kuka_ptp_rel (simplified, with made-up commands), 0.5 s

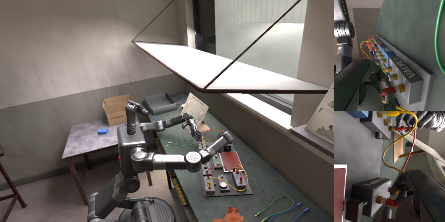R joints 96 27 -77 50 124 -56 -116, 737 -113 85, 69 25 -68, -34 94 0, 14, tips 17 26 107, 17 67 107, 7 43 74, -10 40 66, -21 39 59. L joints 72 28 -46 85 99 -69 -105, 594 25 70, 59 -49 -65, 63 77 -1, 1, tips 15 -35 106, 18 -56 110, 6 -45 63, -10 -43 56, -22 -42 51. Torso joints 173. Base. Camera 23 -1288 1025, 21 88 -42, 95 -29 -13

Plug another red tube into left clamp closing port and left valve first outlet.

R: PTP_REL {A1 -0.02, A2 0.28, A3 -0.06, A4 0.57, A5 -0.07, A6 0.21, A7 0.23}
R: SET_ring({ring_x 0.1, ring_y 0.9, ring_z -0.3})
L: PTP_REL {A1 0.02, A2 0.06, A3 0.09, A4 0.38, A5 -0.11, A6 -0.03, A7 0.35}
L: GRIP(0.0)
L: SET_thumb({thumb_x -2.6, thumb_y 19.1, thumb_z 10.4})
L: SET_index({index_x -5.0, index_y -21.7, index_z 12.3})
L: SET_middle({middle_x 0.0, middle_y 1.0, middle_z 7.0})
L: SET_ring({ring_x -0.3, ring_y 0.4, ring_z 3.9})
L: SET_little({little_x 0.5, little_y 2.6, little_z 3.0})
